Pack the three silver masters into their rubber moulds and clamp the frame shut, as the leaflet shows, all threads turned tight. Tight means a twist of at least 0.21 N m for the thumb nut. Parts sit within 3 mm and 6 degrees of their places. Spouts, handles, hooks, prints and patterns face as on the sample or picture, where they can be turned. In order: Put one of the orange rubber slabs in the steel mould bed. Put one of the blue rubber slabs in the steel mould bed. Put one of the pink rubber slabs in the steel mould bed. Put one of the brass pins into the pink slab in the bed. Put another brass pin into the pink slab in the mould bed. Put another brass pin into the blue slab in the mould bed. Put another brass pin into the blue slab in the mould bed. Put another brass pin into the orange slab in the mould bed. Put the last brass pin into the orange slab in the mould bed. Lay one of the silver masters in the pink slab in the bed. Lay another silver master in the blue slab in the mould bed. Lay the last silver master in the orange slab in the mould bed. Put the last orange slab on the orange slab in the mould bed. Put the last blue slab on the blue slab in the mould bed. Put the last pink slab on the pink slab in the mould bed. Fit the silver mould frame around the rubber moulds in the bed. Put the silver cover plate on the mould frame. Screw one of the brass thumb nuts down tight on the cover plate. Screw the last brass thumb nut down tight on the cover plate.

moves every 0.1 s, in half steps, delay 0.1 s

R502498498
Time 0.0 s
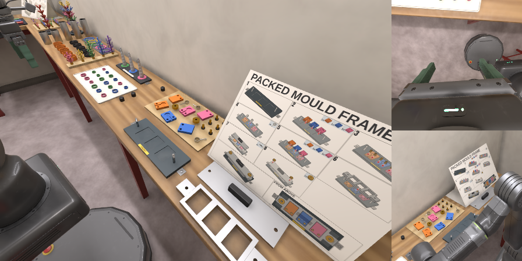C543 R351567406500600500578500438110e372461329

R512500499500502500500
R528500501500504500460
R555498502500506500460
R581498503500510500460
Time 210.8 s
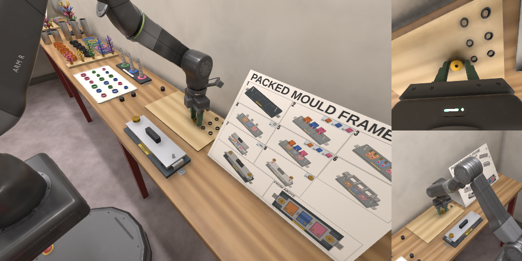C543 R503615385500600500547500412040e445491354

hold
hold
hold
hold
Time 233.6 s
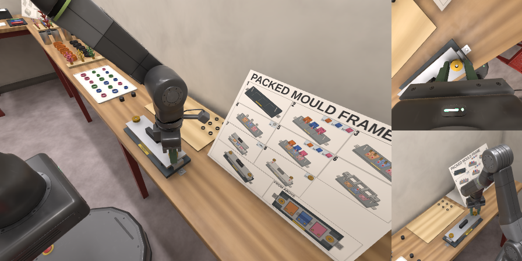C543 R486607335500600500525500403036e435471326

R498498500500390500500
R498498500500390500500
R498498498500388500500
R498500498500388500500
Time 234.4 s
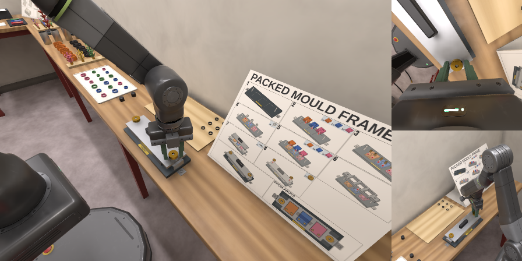C543 R486607335500600500594501535036e435471326

R500500500502390500500
R498498498500390500500
R498498498500390498500
R498498500500414498500
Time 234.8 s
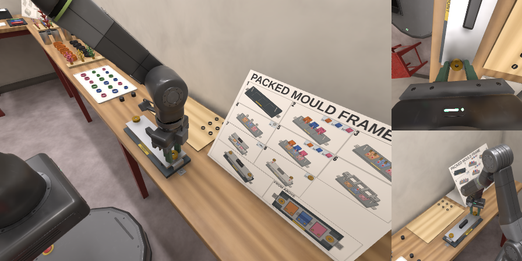C543 R486607335500600500537500593036e435471326

R498500500500458500500
hold
hold
R498498498500500500464
hold
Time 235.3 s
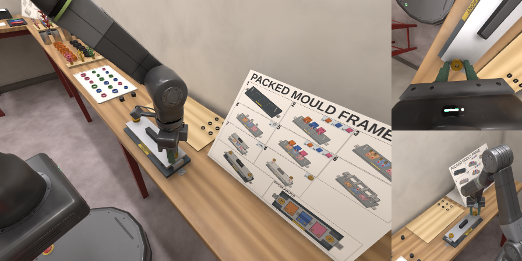C543 R486607335500600500509500600036e435471326

hold
hold
hold
hold
R498500498500526500500
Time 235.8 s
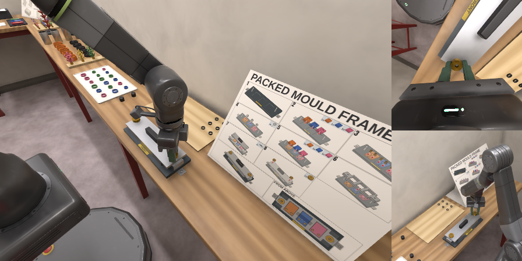C543 R486607335500600500509500600027e435471326

R498500498500570500500
R498500500500600500500
R498500500500610500500
R498500500500612500500
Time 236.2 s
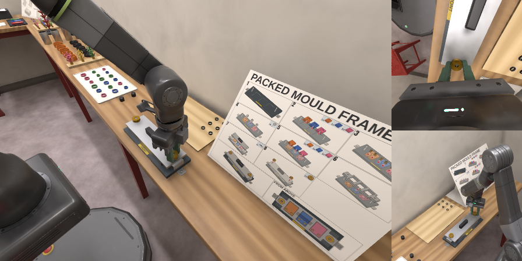C543 R486607335500600500551500586027e435471326

R498500500500610500500
R498500500500610500500
R498500500500612500500
R498500500500612500500
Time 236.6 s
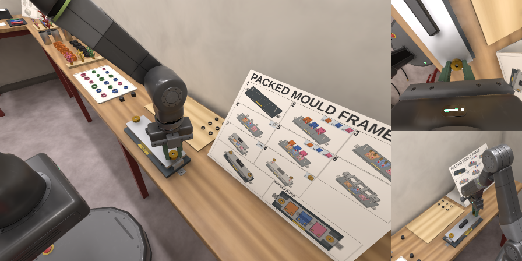C543 R486607334500600500598500520027e435471326

R498500500500610500500
R500500500500610500500
R500500500500612500500
R500500500500612500500
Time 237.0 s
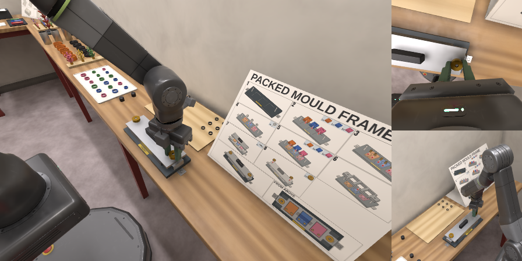C543 R485607334500600500580500440027e435471326

R500500500500610500500
R500500500500610500500
R500500500500612500500
R500500500500612500500
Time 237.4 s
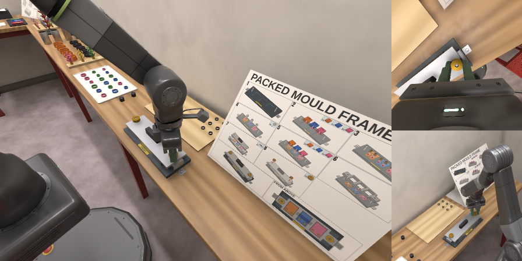C543 R485607335500600500509500400027e435471326

R500500498500610500500
R500500498500610500500
R500500498500612500500
R500500498500612500500
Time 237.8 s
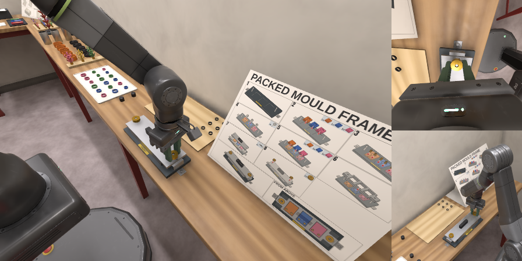C543 R485607335500600500432500426027e435471326

R500500498500610500500
R500500498500610500500
R500500498500612500500
R500500498500612500500
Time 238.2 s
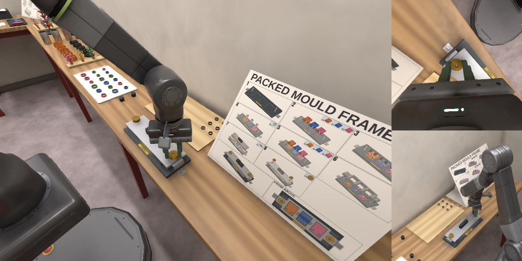C543 R486607335500600500400500501027e435471326

R498500498500612500500
R498500498500586500500
R498500498500540500500
R498500498500510500500
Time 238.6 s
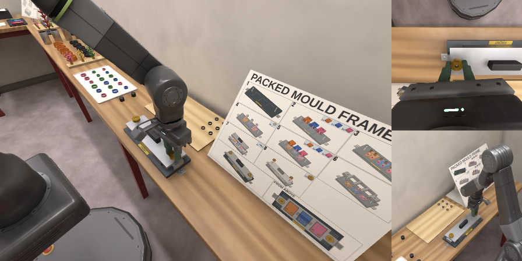C543 R486607335500600500429500570027e435471326

hold
hold
R498498498500500500510
R498498498500500500509
hold
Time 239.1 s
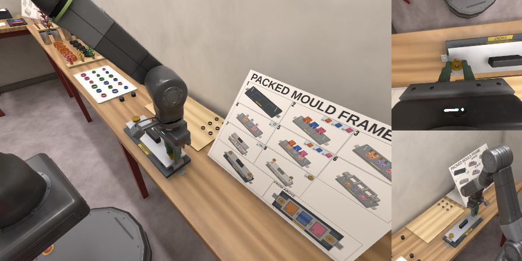C543 R486607335500600500432500574027e435471326

hold
R498500500500474500500
R498500500500430500500
R498498500500400500500
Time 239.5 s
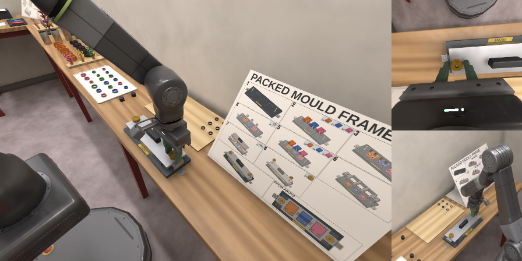C543 R486607335500600500427500568036e435471326

R498498498500392500500
R500498498500390500500
R500500500500388500500
R498500500502388500500
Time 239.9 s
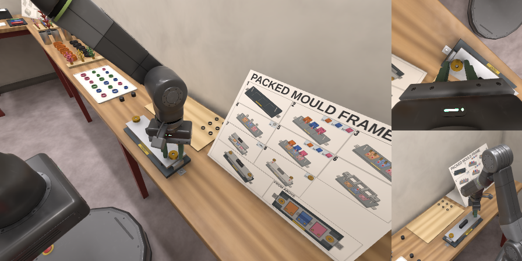C543 R486607335500600500400500496036e435471326

R498498500502390500500
R498498498500390500500
R498498500500390500500
R498500500500388500500
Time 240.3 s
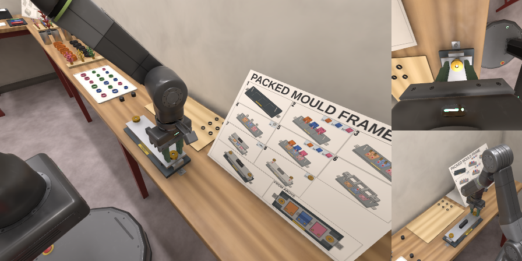C543 R486607335500600500436500423036e435471326

R498500500500388498500
R498498498500390498500
R498498498500390500500
R498498498500390500500
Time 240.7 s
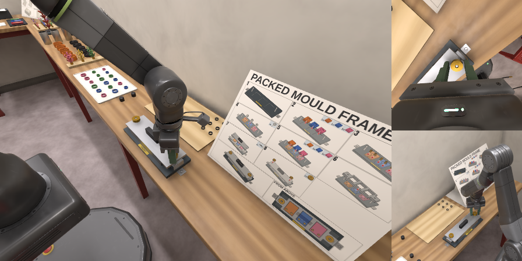C543 R486607335500600500514500401036e435471326

R498500500500390500500
R498498500500388500500
R498498500500388500500
R498498500500390498500
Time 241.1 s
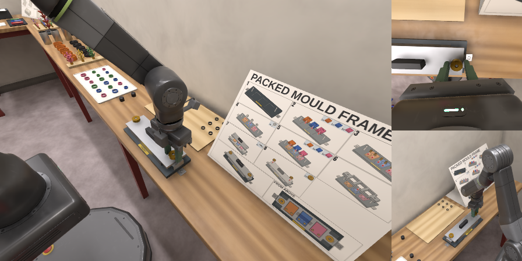C543 R486607335500600500583501444036e435471326

R498500500500390498500
R498500498500388500500
R498498498500388500500
R500498500500390500500
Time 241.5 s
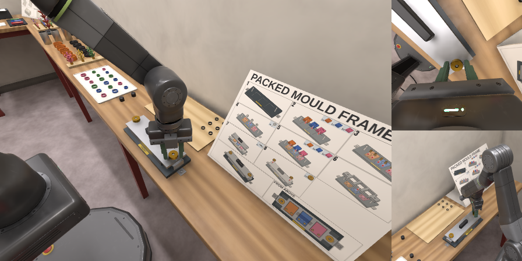C543 R486607335500600500597500525036e435471326

R498498500500390498500
R498500500500390498500
R498498500500390500500
R498498500500414500500
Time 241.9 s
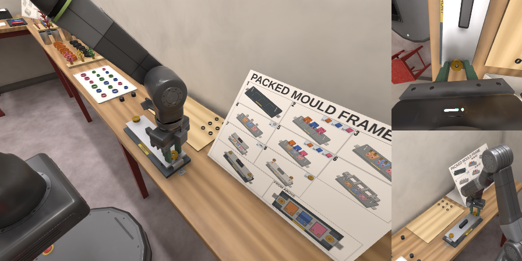C543 R486607335500600500547500588036e435471326

R498500498500458500500
R498500498
hold
R498498500500500500464
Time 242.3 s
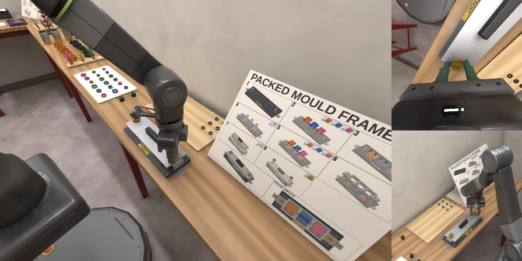C543 R486607335500600500509500600036e436471326

hold
hold
hold
hold
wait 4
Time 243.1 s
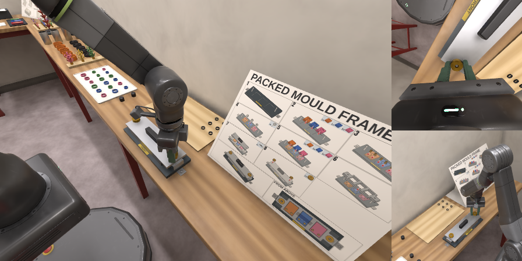C543 R486607335500600500509500600028e435471326

hold
R498498498500524500500
R498498498500566500500
R498498498500592500500
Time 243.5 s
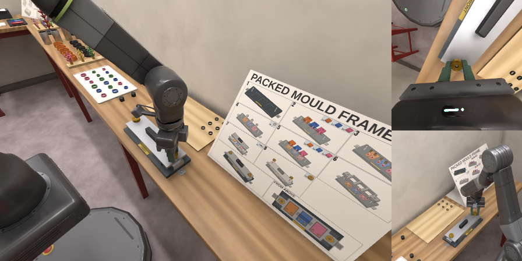C543 R486607335500600500523500597027e435471326

R498498498500600500500
R498498500500602500500
R498498500500604500500
R498498500500604500500
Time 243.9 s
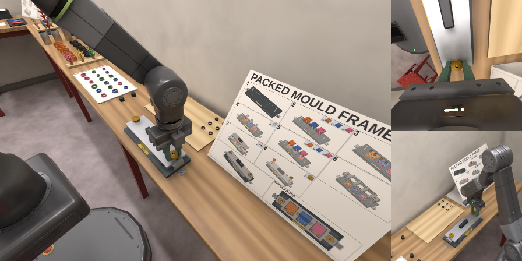C543 R486607335500600500583500555027e435471326

R500498498500602500500
R500498498500602500500
R500498498500604500500
R498498500500604500500
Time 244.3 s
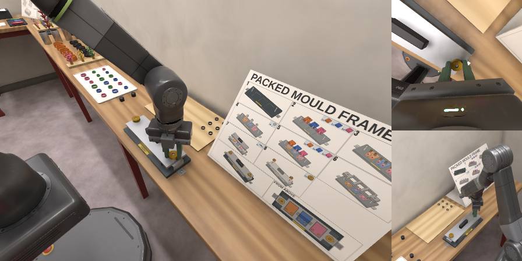C543 R486607335500600500598500481027e435471326

R498498500500602500500
R500498500500602500500
R500498498500602500500
R500498498500602500500
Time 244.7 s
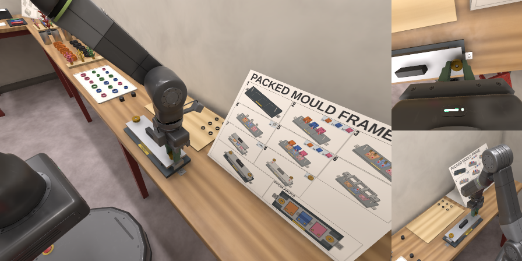C543 R486607335500600500556500417027e435471326

R500498498500604500500
R500498498500604500500
R500498500500602500500
R500498500500602500500
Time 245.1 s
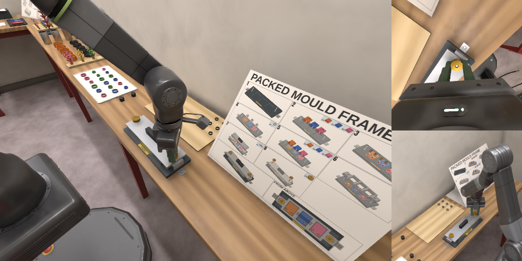C543 R486607335500600500482500402027e435471326

R500498498500604500500
R500498498500604500500
R500498498500602500500
R500498498500602500500
